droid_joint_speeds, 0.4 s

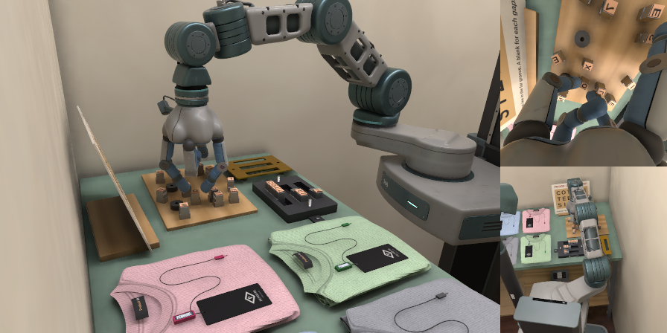R joints 52 -73 46 60 1 74 -148, 628 47 53, 0 0 -100, -98 20 0, 21, tips 0 -20 158, 126 0 136, 0 19 158, 23 0 98. Torso joints 539. Base. Camera 650 702 353, -18 -91 -37, -98 19 2

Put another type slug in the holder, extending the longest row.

[0.02, -0.02, 0.03, 0.04, 0.00, -0.07, 0.01, 0.87, 0.000, 0.000, 0.000, 0.000, 0.000, 0.000, 0.000, 0.000, 0.000, 0.000, 0.000, 0.000, 0.000, 0.000, 0.000, 0.000]
